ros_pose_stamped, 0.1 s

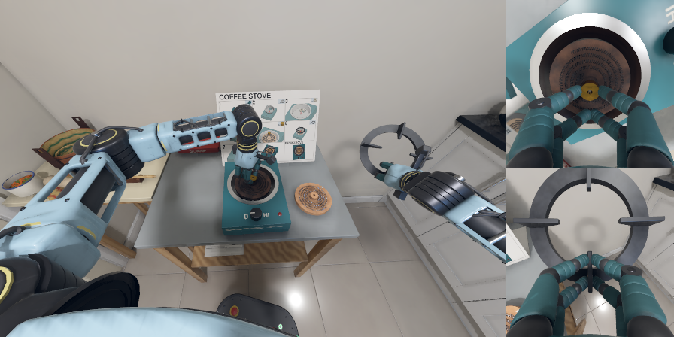R 579 -321 149, 81 -13 -58, -16 -99 0, 0, tips 18 -7 130, 19 8 130, -19 8 130, -19 -7 130. L 495 127 96, 0 0 -100, -98 20 0, 18, tips 19 17 130, 19 -17 131, -19 -5 127, -19 7 127. Base. Head 14 48. Camera 131 18 559, 65 16 -74, 24 -97 0
right_pose: {position: {x: 0.5789, y: -0.3207, z: 0.1490}, orientation: {x: 0.886, y: -0.071, z: 0.457, w: 0.035}}
right_gripper: {position: 0.0000}
right_thumb: {thumb_x: 0.0184, thumb_y: -0.0070, thumb_z: 0.1303}
right_index: {index_x: 0.0186, index_y: 0.0077, index_z: 0.1303}
right_middle: {middle_x: -0.0186, middle_y: 0.0078, middle_z: 0.1301}
right_ring: {ring_x: -0.0186, ring_y: -0.0069, ring_z: 0.1302}
left_pose: {position: {x: 0.4954, y: 0.1269, z: 0.0965}, orientation: {x: -0.632, y: 0.775, z: 0.000, w: 0.002}}
left_gripper: {position: 0.0183}
left_thumb: {thumb_x: 0.0187, thumb_y: 0.0173, thumb_z: 0.1303}
left_index: {index_x: 0.0186, index_y: -0.0172, index_z: 0.1309}
left_middle: {middle_x: -0.0186, middle_y: -0.0045, middle_z: 0.1269}
left_ring: {ring_x: -0.0186, ring_y: 0.0068, ring_z: 0.1272}
base: {forward: 0.0000, left: 0.0000, turn_left: 0.000}
head: {pan: 0.245, tilt: 0.837}

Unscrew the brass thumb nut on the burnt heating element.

right_pose: {position: {x: 0.5790, y: -0.3206, z: 0.1500}, orientation: {x: 0.884, y: -0.071, z: 0.460, w: 0.035}}
right_gripper: {position: 0.0003}
right_thumb: {thumb_x: 0.0185, thumb_y: 0.0222, thumb_z: 0.1112}
right_index: {index_x: 0.0186, index_y: -0.0362, index_z: 0.0834}
right_middle: {middle_x: -0.0186, middle_y: -0.0351, middle_z: 0.0891}
right_ring: {ring_x: -0.0186, ring_y: 0.0356, ring_z: 0.0898}
left_pose: {position: {x: 0.4833, y: 0.1250, z: 0.0970}, orientation: {x: -0.852, y: 0.523, z: -0.003, w: 0.000}}
left_gripper: {position: 0.0030}
left_thumb: {thumb_x: 0.0188, thumb_y: 0.0043, thumb_z: 0.1253}
left_index: {index_x: 0.0196, index_y: 0.0038, index_z: 0.1219}
left_middle: {middle_x: -0.0186, middle_y: 0.0025, middle_z: 0.1229}
left_ring: {ring_x: -0.0186, ring_y: -0.0012, ring_z: 0.1232}
base: {forward: 0.0000, left: -0.0001, turn_left: 0.000}
